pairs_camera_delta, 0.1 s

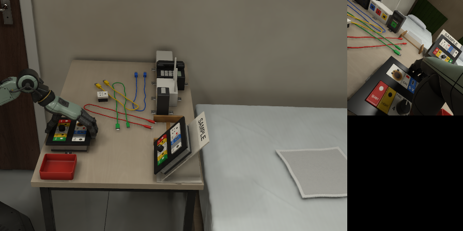R -381 62 1637, -4 83 55, 100 0 7, 115, tips 21 -31 137, 27 141 140, 5 140 141, -16 139 138. Base. Camera 1013, 6 -83 -55

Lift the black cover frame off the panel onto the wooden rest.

position x=+0 y=-3 z=-2 rotation rx=+0.0 ry=+2.6 rz=-3.8 thumb thumb_x=-4 thumb_y=+3 thumb_z=+1 index index_x=+0 index_y=-12 index_z=+5 middle middle_x=+0 middle_y=-7 middle_z=+2 ring ring_x=+1 ring_y=-7 ring_z=+3
